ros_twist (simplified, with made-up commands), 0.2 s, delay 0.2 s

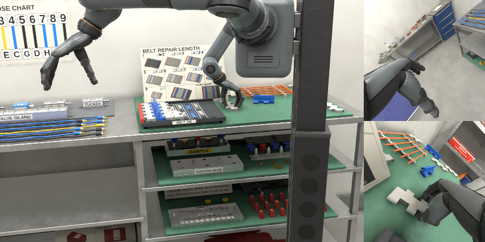R 193 -533 26, 1 -1 -100, -93 -36 0, 33, tips 16 24 123, 26 73 124, 6 73 124, -15 70 121. L 542 404 351, 0 0 -100, -92 -39 0, 96, tips 17 13 122, 29 -106 123, 6 -107 125, -18 -107 121. Base. Camera 38 1457 598, 19 -93 -31, -98 -18 -3

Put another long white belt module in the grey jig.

right_twist: {linear: {x: -0.001, y: 0.000, z: 0.023}, angular: {x: 0.00, y: 0.00, z: 0.00}}
right_gripper: {position: 0.017}
right_thumb: {thumb_x: 0.001, thumb_y: 0.005, thumb_z: -0.002}
right_index: {index_x: 0.000, index_y: 0.000, index_z: 0.000}
right_middle: {middle_x: 0.000, middle_y: -0.006, middle_z: -0.005}
right_ring: {ring_x: 0.000, ring_y: -0.005, ring_z: 0.000}
left_twist: {linear: {x: 0.000, y: 0.000, z: 0.000}, angular: {x: 0.00, y: 0.00, z: 0.00}}
left_gripper: {position: 0.096}
left_thumb: {thumb_x: 0.000, thumb_y: 0.000, thumb_z: 0.000}
left_index: {index_x: 0.000, index_y: 0.000, index_z: 0.000}
left_middle: {middle_x: 0.000, middle_y: 0.000, middle_z: 0.000}
left_ring: {ring_x: 0.000, ring_y: 0.000, ring_z: 0.000}
cmd_vel: {linear: {x: 0.000, y: 0.000}, angular: {z: 0.00}}
